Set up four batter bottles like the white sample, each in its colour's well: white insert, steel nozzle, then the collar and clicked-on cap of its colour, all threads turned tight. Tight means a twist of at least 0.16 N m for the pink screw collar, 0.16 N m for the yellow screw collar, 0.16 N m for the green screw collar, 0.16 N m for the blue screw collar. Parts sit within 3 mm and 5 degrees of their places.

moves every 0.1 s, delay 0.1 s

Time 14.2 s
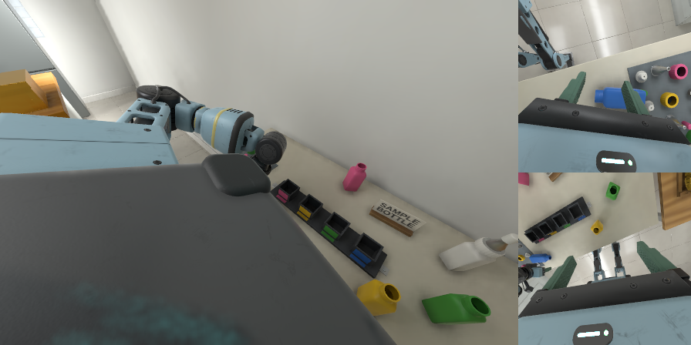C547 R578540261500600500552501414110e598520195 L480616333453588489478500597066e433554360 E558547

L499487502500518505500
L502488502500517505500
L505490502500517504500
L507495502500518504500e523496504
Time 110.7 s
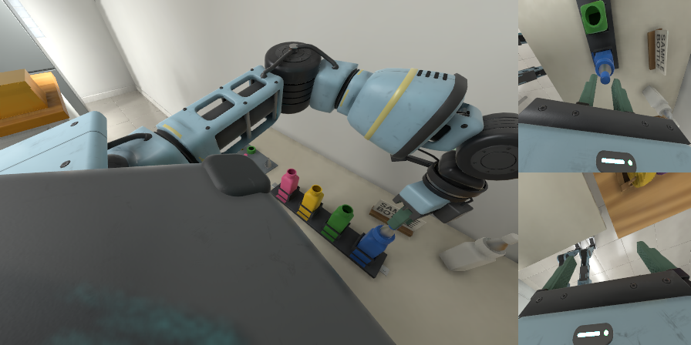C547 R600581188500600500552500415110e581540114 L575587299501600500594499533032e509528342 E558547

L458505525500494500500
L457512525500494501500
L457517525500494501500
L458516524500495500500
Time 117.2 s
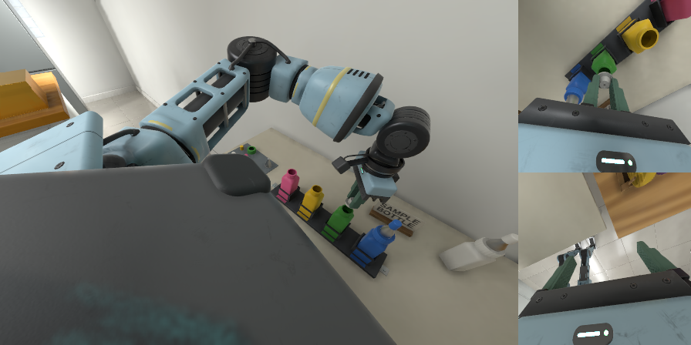C547 R600581188500600500552500415110e581541114 L560597316500600500516500599019e494530353 E558547

L500509500500492500500
L501518500500484500500
L501519500500481500500
L500515500500481500500
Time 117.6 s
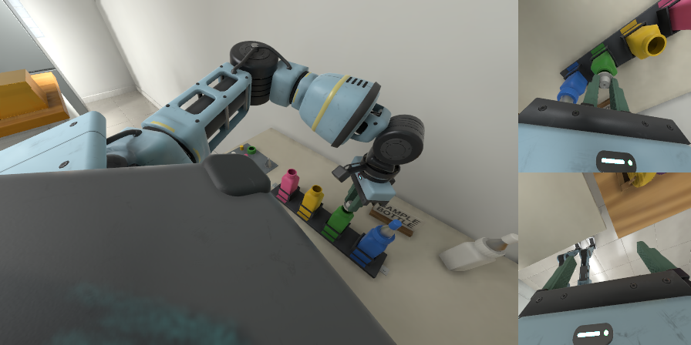C547 R600581188500600500552500415110e581541114 L560603316500600500497500600019e495532353 E558547

L500511500500481500500
L500509500500481500500
L500505500500481500500e501498499
L499502500500482500500
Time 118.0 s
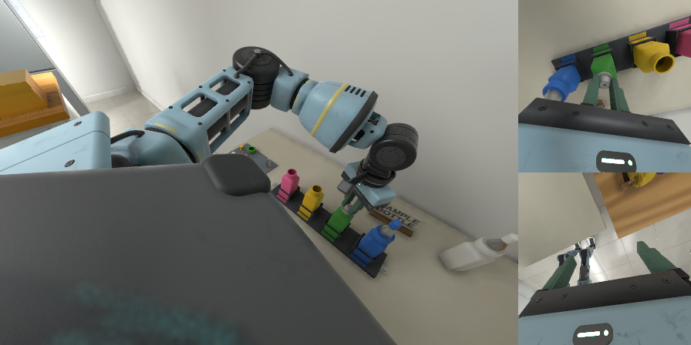C547 R600581188500600500552500415110e582541115 L561605316500600500472500596019e496534353 E558547

L499502500500489500500
hold
hold
L500502501500500500513
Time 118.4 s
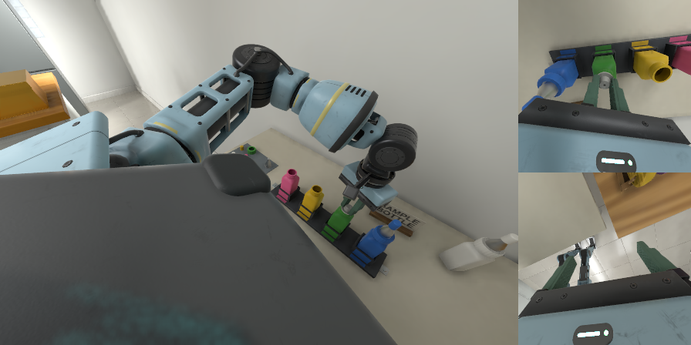C547 R600582188500600500552500415110e582541115 L560605316500600500459500591019e495533353 E558547

hold
hold
hold
L499499500500500500506
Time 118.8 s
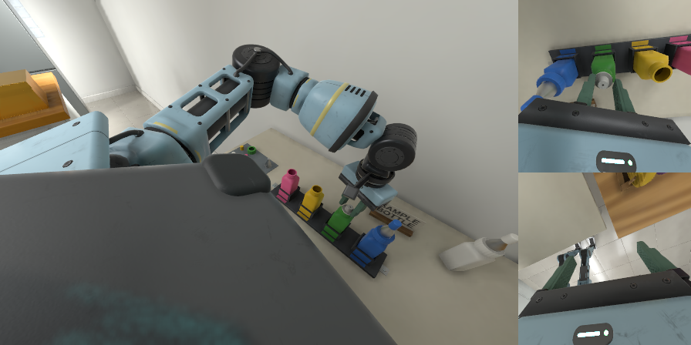C547 R600581188500600500552500415110e582541115 L560606317500600500459500591032e495533353 E558547

L498486503500498500500
L495473509501497500500
L485477522501496500500
L475491535500495501500
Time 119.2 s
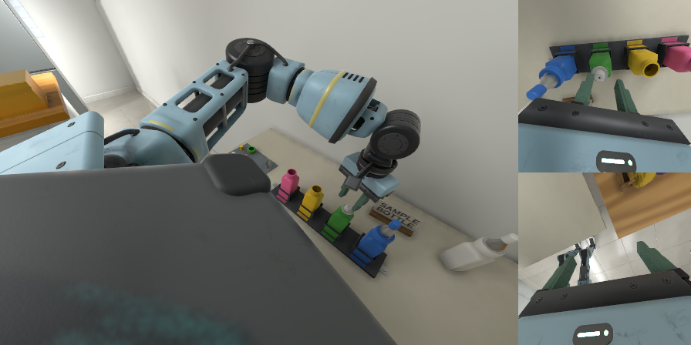C547 R600581188500600500552500415110e581541115 L558598319500600500456500590038e493530354 E558547

L471500542499494501500e460501515
L471504543500494500500e459502513
L472505542500494500500e460507511
L472505542500494500500e463507508
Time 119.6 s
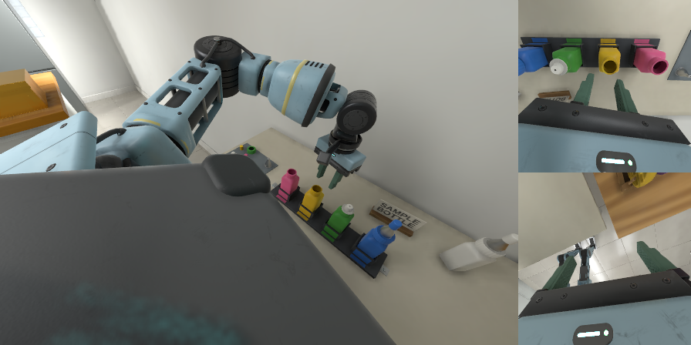C547 R600581188500600500552500415110e581540114 L544598340500600500447500585038e472531361 E558547

L472505543500495500500
L471507543501495501500
L471508542501494501500
L472511541500494500500
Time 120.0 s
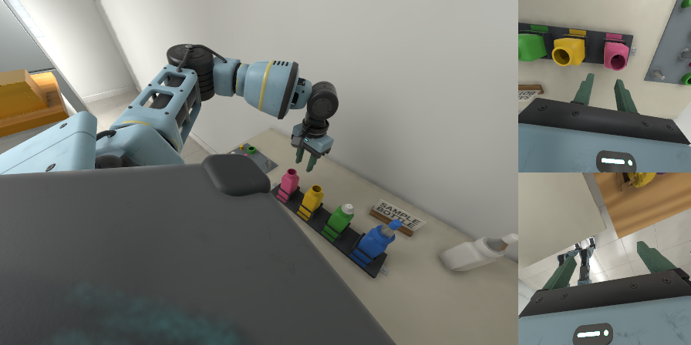C547 R600581188500600500552500415110e581540114 L532601358500600500440500580038e456535363 E558547

L473515541500494500500e475509500
L473519540500494500500e479507499
L475522538500494500500
L475526536501494500500
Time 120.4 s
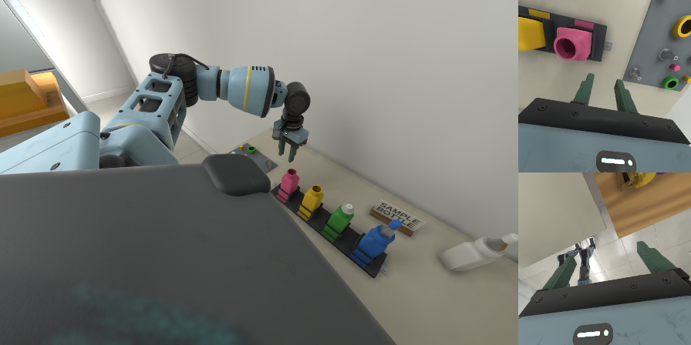C547 R600581188500600500552500415110e581541114 L522608374500600499434500575038e448538363 E558547

L475528535501495501500
L477526535500495500500
L480523529500495500500
L485517522501496500500
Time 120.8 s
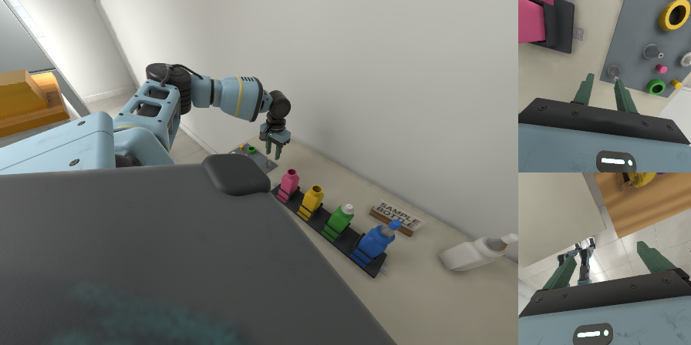C547 R600581188500600500552500415110e581541114 L511620390500600499428500569038e443543363 E558547

L492509512
hold
hold
hold
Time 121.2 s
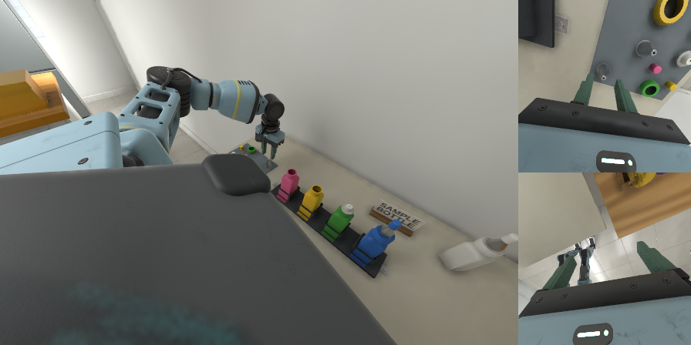C547 R600581188500600500552500415110e581541114 L508623394500600500426500567038e442545362 E558547

L501516500e506501501
L502531501e513505502
L502534501e514508502
L500528500
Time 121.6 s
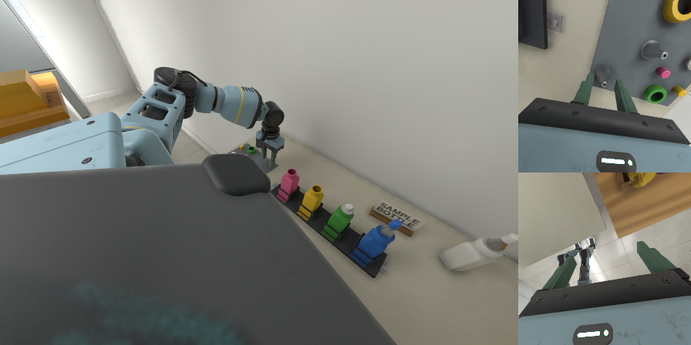C547 R600581188500600500552500415110e582541115 L509632394500600500426499567038e445546363 E558547

L499516499
L500504500
hold
hold
L500500500500500500481
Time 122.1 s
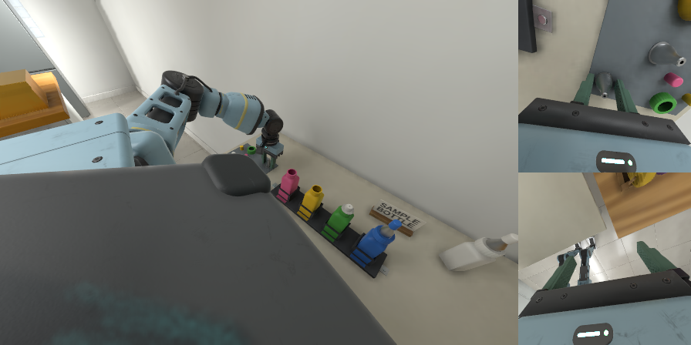C547 R600581188500600500552500415110e581541115 L509637394500600500426499567038e448548363 E558547

hold
hold
hold
L501497499
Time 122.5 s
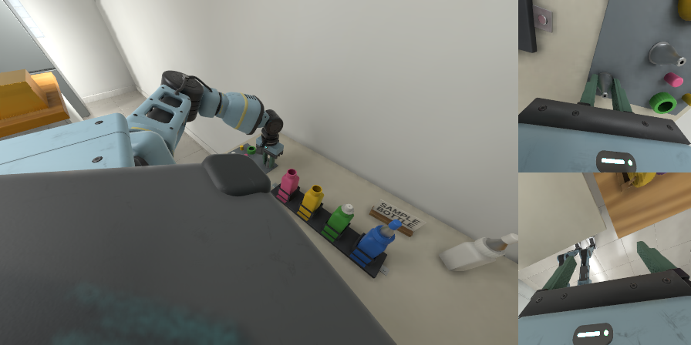C547 R600581188500600500552500415110e581541114 L509637394500600500426500567026e448548363 E558547

L504484494500499500500
L508470488500498500490
L514463480500496500500
L519462472500495500500
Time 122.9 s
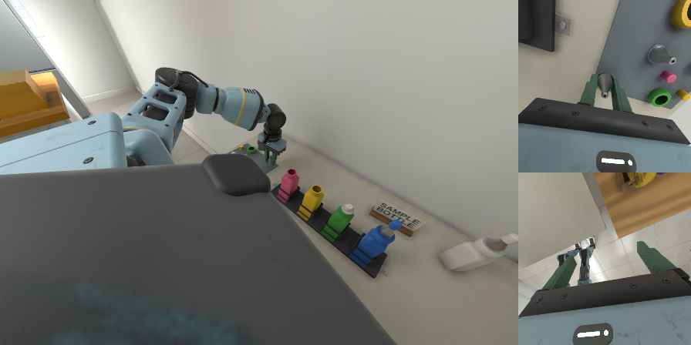C547 R600581188500600500552500415110e582541114 L512626389500600501424500565026e445545363 E558547

L521462468499494500500
L521463468499494500500e506485500
L522464468500494500500
L523464467500494500500
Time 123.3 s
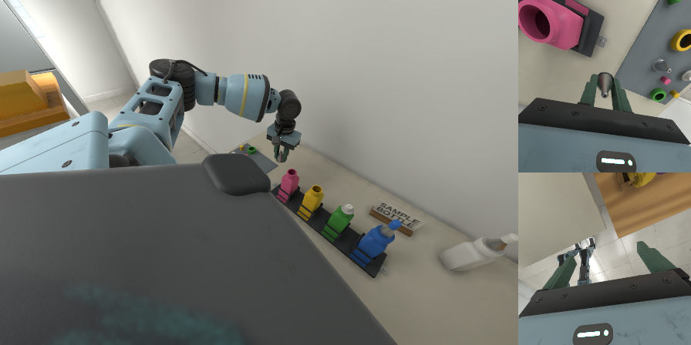C547 R600582188500600500552500415110e582541115 L521612377500600500419500558026e446541363 E558547

L523469465499494501500
L526473463500494500500
L527480459500494500500e528485499
L528486457500494500500
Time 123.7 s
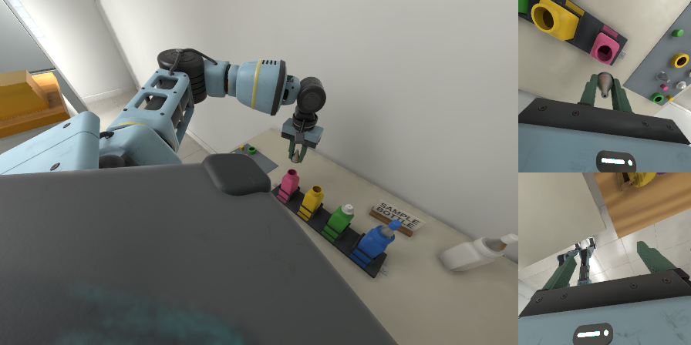C547 R600582188500600500552500415110e582541115 L531599361500600500414500551026e454536363 E558546

L529493456500494500500
L530497456499494499500
L530500455499494499500e540492492
L530500455500494500500e541492490
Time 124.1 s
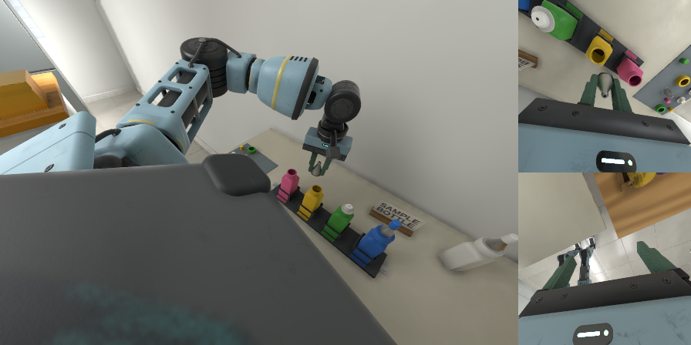C547 R600581188500600500552500415110e582541115 L544596341500600500409500542026e468531361 E558547

L530500455500494500500e542493487
L529501457500494500500e541495485
L525499464500495499500e534494485
L518501472500496499500
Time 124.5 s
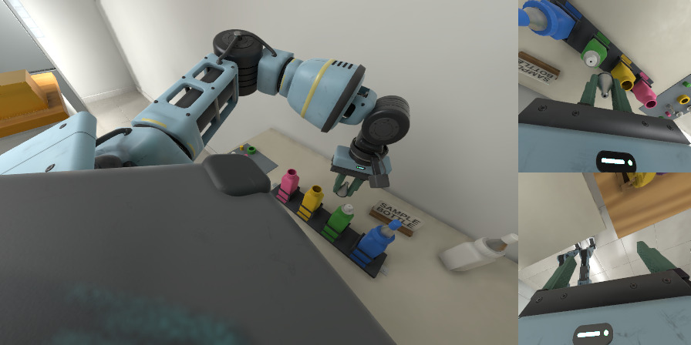C547 R600581188500600500552500415110e581540114 L556596322499600500406499534026e487527355 E558546

L510499484
L502501495499500500500
hold
L500500501
